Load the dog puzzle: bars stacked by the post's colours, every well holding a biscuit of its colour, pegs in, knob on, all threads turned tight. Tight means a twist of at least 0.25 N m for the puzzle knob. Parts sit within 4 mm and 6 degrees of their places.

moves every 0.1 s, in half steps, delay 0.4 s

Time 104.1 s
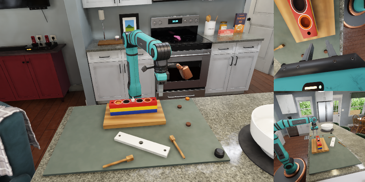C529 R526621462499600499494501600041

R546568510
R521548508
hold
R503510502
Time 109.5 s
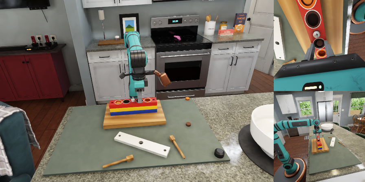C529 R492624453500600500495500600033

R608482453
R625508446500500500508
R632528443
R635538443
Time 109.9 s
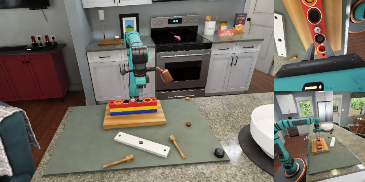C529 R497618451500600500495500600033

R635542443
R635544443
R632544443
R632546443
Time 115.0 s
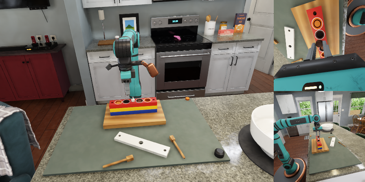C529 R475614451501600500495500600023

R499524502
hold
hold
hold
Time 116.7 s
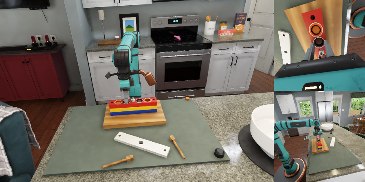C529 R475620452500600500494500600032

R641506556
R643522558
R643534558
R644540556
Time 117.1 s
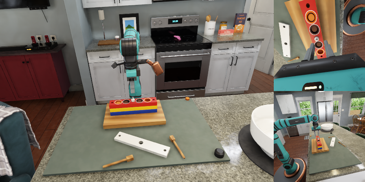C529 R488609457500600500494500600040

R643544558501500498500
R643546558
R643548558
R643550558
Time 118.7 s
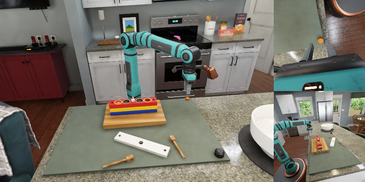C529 R566636487499600500494500600040

hold
R499516502
R499530504
R499540504
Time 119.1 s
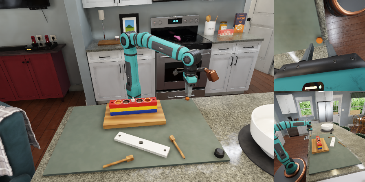C529 R567638487500600500494500600040

R499538504
R498526503
R499514502
hold
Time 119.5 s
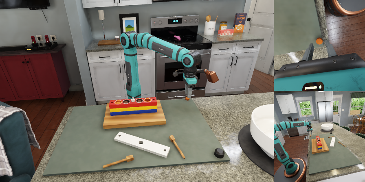C529 R567642487500600500494500600040

R499500502500500500482
hold
hold
hold
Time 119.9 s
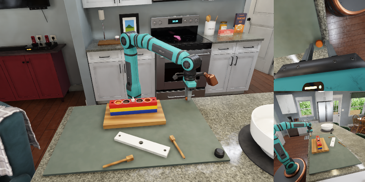C529 R567645488500600500494500600040

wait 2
R494472501
R486446495
R459424481
R429416465
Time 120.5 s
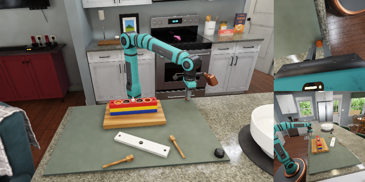C529 R567646488500600500494500600023

R399422449
R380432441
R372440435
R368446435
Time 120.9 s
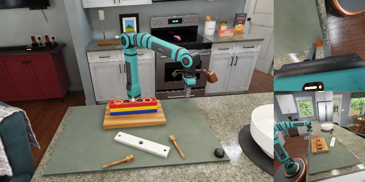C529 R563637485500600500494500600023

R366448434
R364448433
R364448433
R364448430
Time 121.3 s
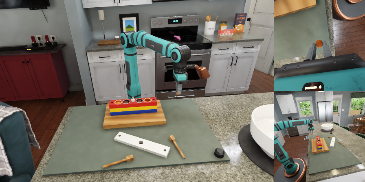C529 R545627475501600501494499600023

R365454431
R369464433
R386488443
R409514456
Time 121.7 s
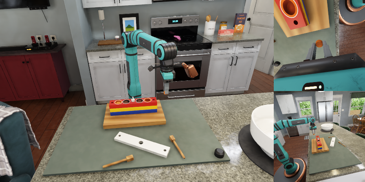C529 R525620465501600501494500600023

R442532472
R469538486
R488538496
R494534501
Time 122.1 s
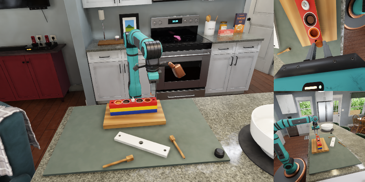C529 R507616455501600501494500600023

R498524503
hold
hold
hold
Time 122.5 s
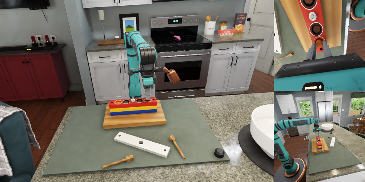C529 R503622453500600501494499600023

hold
R499498502500502500509
hold
hold
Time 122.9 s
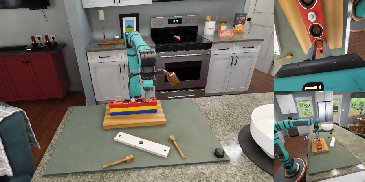C529 R503624453500600500494500600023

hold
R499494502
R496474502
R490452500
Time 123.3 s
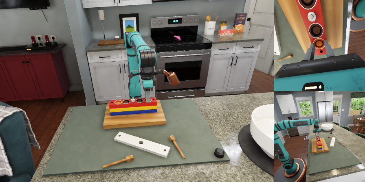C529 R503624453500600500495500600032

R469428493
R444416486
R415422475
R394436470499500502518
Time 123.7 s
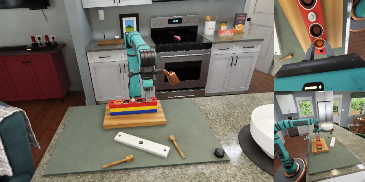C529 R503622453500600501495499600032

R384474468
R385514469
R403552474
R429574483
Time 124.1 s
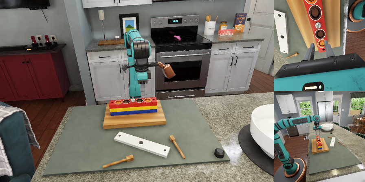C529 R492610450500600500495500600034

R458578490
R478568497
R491546499
hold
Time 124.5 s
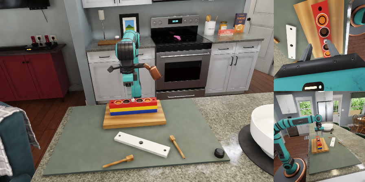C529 R477615445500600500495500600050

hold
hold
hold
hold
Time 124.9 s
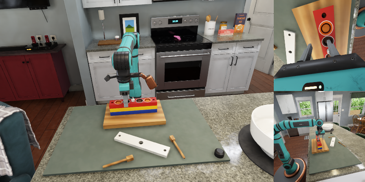C529 R474624444500600500495500600050

R501500503
R501504503
R501508503
hold
R499504502
hold
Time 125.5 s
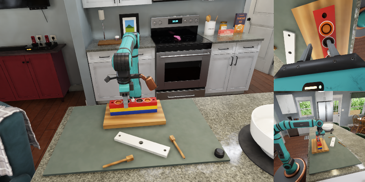C529 R474625444499600500495500600050

R501498503
hold
hold
R499498502
hold
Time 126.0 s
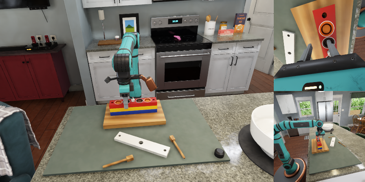C529 R474625444499600500495500600050

R499498502
hold
R503498502499500497500
R505498503
R508498503
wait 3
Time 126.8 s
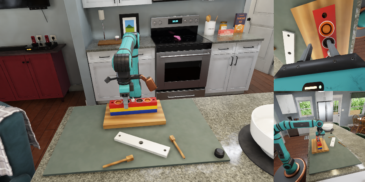C529 R474625444500600500495500600050

hold
R497472501500502500500
R493448493500508500500
R477444462500520500500
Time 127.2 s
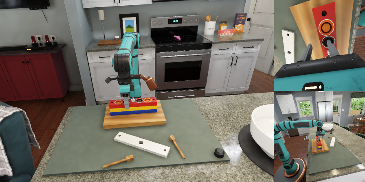C529 R475625444501600500495500600050

R465460424500530500500
R476494391500538500500
R500520371500538500523
R534538367499536502500
R558544370499532502500
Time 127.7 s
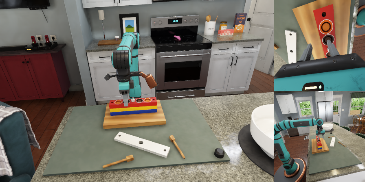C529 R474619442501600500500500600050

R573548373499530502500
R583548377498530499500
R583552384498528499500
R576556397498526499500
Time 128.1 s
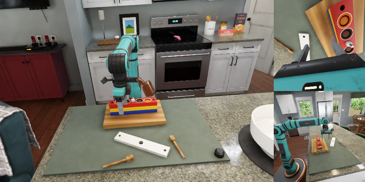C529 R474622423501600500520500598073

R554558426498522499500
R535556453498518499500
R515540479
hold
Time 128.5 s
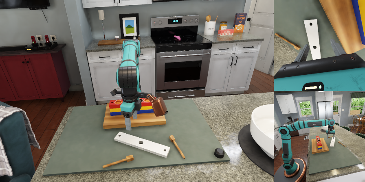C529 R486630404500600500535500594073

hold
hold
hold
hold
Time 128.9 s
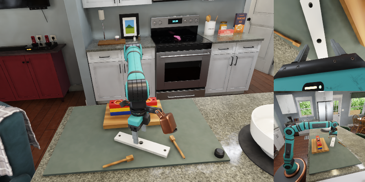C529 R492638396500600500543500590073

R501518503499502502500
R502536501
R502548501
R500548500
R499534502
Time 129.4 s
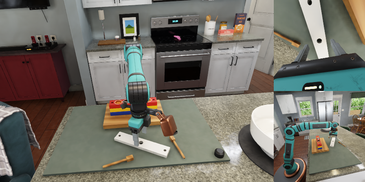C529 R492639396501600500544500590073

R499518502500500500500
hold
R498500503500500500474
hold
